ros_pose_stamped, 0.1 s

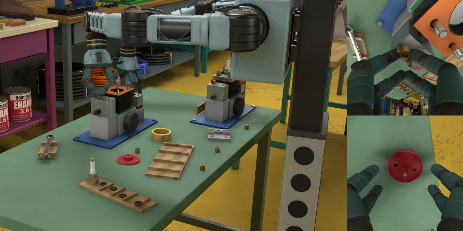R 583 -312 61, 0 0 -100, 89 -46 0, 75, tips 18 -46 131, 19 46 131, -19 46 131, -19 -46 131. L 534 65 158, -16 24 -96, -85 -53 0, 10, tips 19 13 130, 19 -13 130, -19 -5 128, -19 6 127. Base. Camera -150 1585 648, 26 -91 -32, -96 -29 3
right_pose: {position: {x: 0.5832, y: -0.3124, z: 0.0614}, orientation: {x: -0.855, y: -0.519, z: 0.001, w: 0.000}}
right_gripper: {position: 0.0751}
right_thumb: {thumb_x: 0.0183, thumb_y: -0.0457, thumb_z: 0.1307}
right_index: {index_x: 0.0186, index_y: 0.0456, index_z: 0.1310}
right_middle: {middle_x: -0.0186, middle_y: 0.0456, middle_z: 0.1311}
right_ring: {ring_x: -0.0186, ring_y: -0.0462, ring_z: 0.1313}
left_pose: {position: {x: 0.5341, y: 0.0647, z: 0.1585}, orientation: {x: -0.866, y: 0.478, z: 0.128, w: 0.069}}
left_gripper: {position: 0.0103}
left_thumb: {thumb_x: 0.0188, thumb_y: 0.0131, thumb_z: 0.1297}
left_index: {index_x: 0.0186, index_y: -0.0134, index_z: 0.1302}
left_middle: {middle_x: -0.0186, middle_y: -0.0054, middle_z: 0.1278}
left_ring: {ring_x: -0.0186, ring_y: 0.0059, ring_z: 0.1274}
base: {forward: 0.0000, left: 0.0000, turn_left: 0.000}

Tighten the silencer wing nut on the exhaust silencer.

right_pose: {position: {x: 0.5833, y: -0.3123, z: 0.0613}, orientation: {x: -0.855, y: -0.519, z: 0.001, w: 0.000}}
right_gripper: {position: 0.0756}
right_thumb: {thumb_x: 0.0183, thumb_y: -0.0456, thumb_z: 0.1306}
right_index: {index_x: 0.0186, index_y: 0.0459, index_z: 0.1310}
right_middle: {middle_x: -0.0186, middle_y: 0.0460, middle_z: 0.1311}
right_ring: {ring_x: -0.0186, ring_y: -0.0465, ring_z: 0.1313}
left_pose: {position: {x: 0.5449, y: 0.0679, z: 0.1590}, orientation: {x: -0.663, y: 0.734, z: 0.100, w: 0.109}}
left_gripper: {position: 0.0000}
left_thumb: {thumb_x: 0.0185, thumb_y: 0.0024, thumb_z: 0.1254}
left_index: {index_x: 0.0186, index_y: 0.0033, index_z: 0.1224}
left_middle: {middle_x: -0.0186, middle_y: 0.0043, middle_z: 0.1222}
left_ring: {ring_x: -0.0186, ring_y: -0.0041, ring_z: 0.1221}
base: {forward: 0.0000, left: -0.0001, turn_left: 0.000}
